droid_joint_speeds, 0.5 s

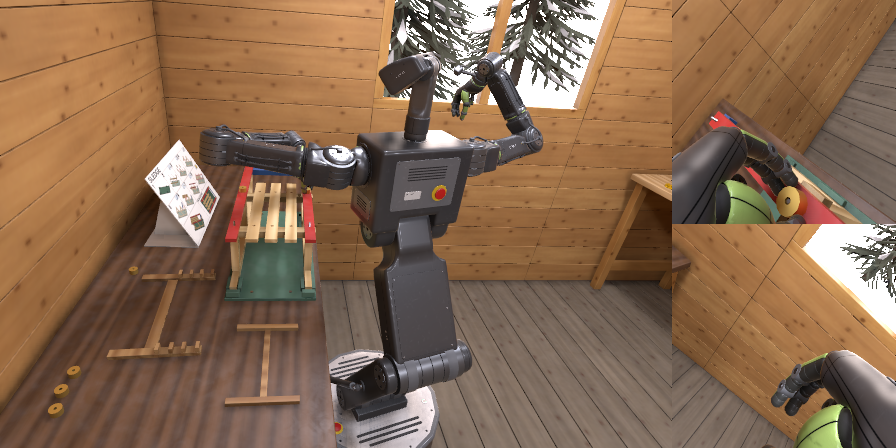R joints 84 76 -28 113 84 -115 38, 360 -403 479, 0 0 -100, 98 -18 0, 34, tips 15 22 125, 24 71 126, 6 72 126, -10 40 66, -22 39 60. L joints 108 70 -115 135 69 -47 32, 381 185 218, 1 1 -100, -77 64 0, 24, tips 15 -27 124, 24 -66 125, 7 -66 126, -10 -41 66, -21 -40 59. Torso joints 455. Base. Camera -917 616 831, 80 -35 -48, -36 -93 7

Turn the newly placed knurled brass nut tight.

[0.01, -0.01, 0.00, -0.01, 0.00, -0.01, 0.00, 0.64, 0.000, 0.000, 0.000, 0.000, 0.000, 0.000, 0.000, 0.000, 0.000, 0.000, 0.000, 0.000, 0.000, 0.000, 0.000, -0.10, -0.01, 0.12, 0.07, -0.19, -0.16, 0.35, 0.94, 0.002, -0.015, -0.003, -0.001, 0.007, -0.003, -0.002, 0.005, -0.004, 0.000, 0.000, -0.004, -0.001, 0.000, -0.002, -0.003, 0.000, 0.000, 0.000]
